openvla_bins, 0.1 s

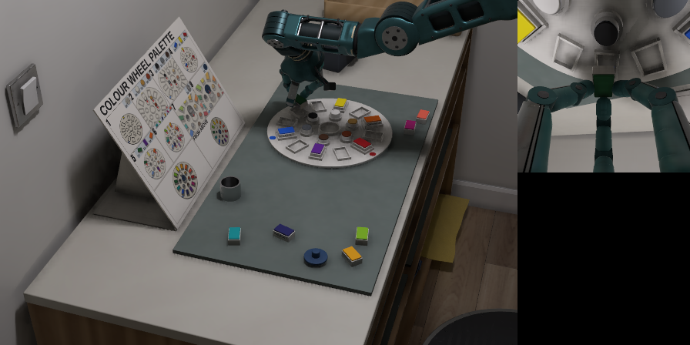R 87 -186 2061, -12 55 82, -98 9 -20, 16, tips 0 -21 152, 17 10 152, -7 4 147. Base. Camera 1121, -3 -81 -58

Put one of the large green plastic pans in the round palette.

128 128 128 128 128 128 3 128 128 128 128 128 128 128 128 128 128 128 128
